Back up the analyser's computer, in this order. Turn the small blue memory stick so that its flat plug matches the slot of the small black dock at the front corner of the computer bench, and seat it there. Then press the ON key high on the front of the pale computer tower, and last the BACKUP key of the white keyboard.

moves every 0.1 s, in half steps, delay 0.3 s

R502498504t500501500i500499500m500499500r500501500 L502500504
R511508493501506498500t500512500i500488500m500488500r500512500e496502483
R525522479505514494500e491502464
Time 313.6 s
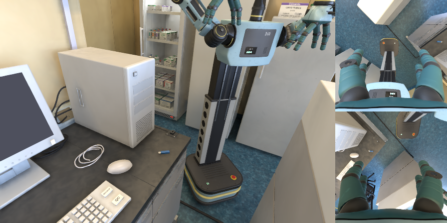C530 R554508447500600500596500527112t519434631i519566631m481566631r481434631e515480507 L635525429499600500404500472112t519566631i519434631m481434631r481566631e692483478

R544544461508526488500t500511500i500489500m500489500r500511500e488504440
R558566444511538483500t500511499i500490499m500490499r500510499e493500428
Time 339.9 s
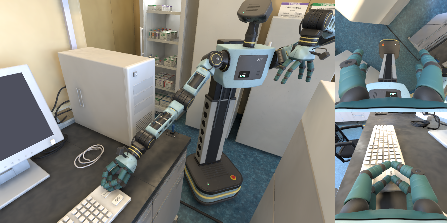C530 R451642357445541427421500561000t519494631i519507630m481507630r481493630e525600457 L635557429500600501404500472112t519566631i519434631m481434631r481566631e692516478

R502482504
R505460504t500501499i500497499m500497499r500502499
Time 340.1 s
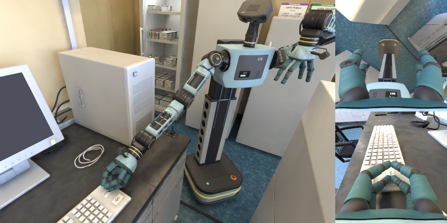C530 R451642357444541427421500561000t519494631i519507630m481507630r481493630e525600457 L635558429500600501404500472112t519566631i519434631m481434631r481566631e692516478

R507430504t500487504i500512504m500511504r500489504
R513408503t500463506i500541507m500539506r500461506
R522394505t500447503i500557502m500556501r500444501e491512526
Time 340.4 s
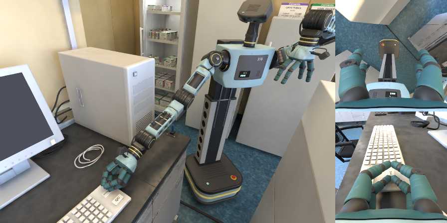C530 R451642357445541428421500561000t519494631i519507630m481507630r481493630e525600457 L635558429500600501404500472112t519566631i519434631m481434631r481566631e692516478

R527390505t500454497i500550497m500549497r500451497
R533394504t500472494i500530493
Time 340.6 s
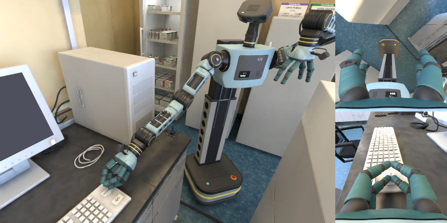C530 R451637357445541428421500561001t519491631i519508631m481508631r481492631e525602460 L634558429500600501404500472112t519566631i519434631m481434631r481566631e692516478

R537404503
R534422503i500504498
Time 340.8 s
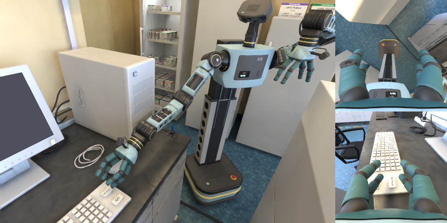C530 R453629357445541428421500561062t519460637i519538638m481536637r481464637e524604462 L635558429500600501404500472112t519566631i519434631m481434631r481566631e692516478

R530442502t500499499i500501499
R519464503
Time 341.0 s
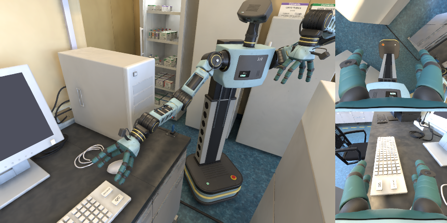C530 R455619358444541428421500561110t519437633i519563634m481561633r481439633e524604464 L635558429500600501404500472112t519566631i519434631m481434631r481566631e692516478

R510482503
Rt500501500
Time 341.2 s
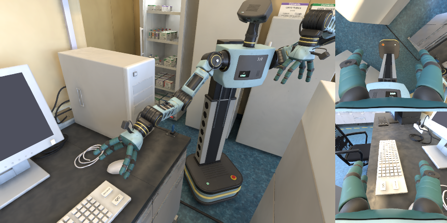C530 R458612358444541428421500561112t519433632i519567631m481565632r481435632e524605464 L635558429500600501404500472112t519566631i519434631m481434631r481566631e692516478

Ri500499500
hold
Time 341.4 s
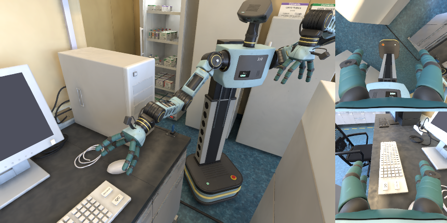C530 R460609358444541428421500561112t519433631i519567631m481566631r481434632e524605464 L635558429500600501404500472112t519566631i519434631m481434631r481566631e692516478

hold
hold
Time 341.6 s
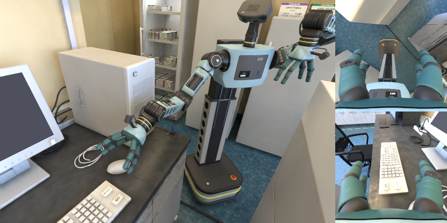C530 R461608358444541428421500561112t519433631i519567631m481566631r481434632e524605464 L635558429500600501404500472112t519566631i519434631m481434631r481566631e692516478

hold
hold
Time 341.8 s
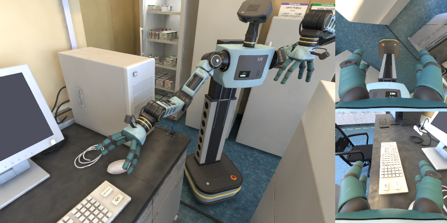C530 R461608358444541428421500561112t519434631i519566631m481566631r481434632e524605464 L635558429500600501404500472112t519566631i519434631m481434631r481566631e692516478

hold
hold
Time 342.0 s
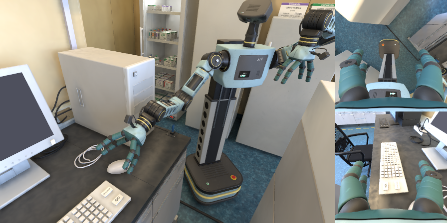C530 R461608358444541428421500561112t519434631i519566631m481566631r481434632e524605464 L635558429500600501404500472112t519566631i519434631m481434631r481566631e692516478

hold
hold
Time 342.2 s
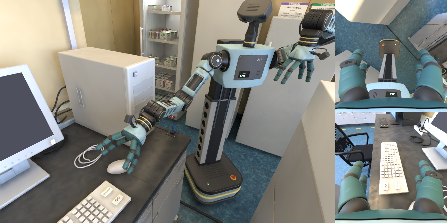C530 R461608358445541428421500561112t519434631i519566631m481566631r481434632e524605464 L635558429500600501404500472112t519566631i519434631m481434631r481566631e692516478

done
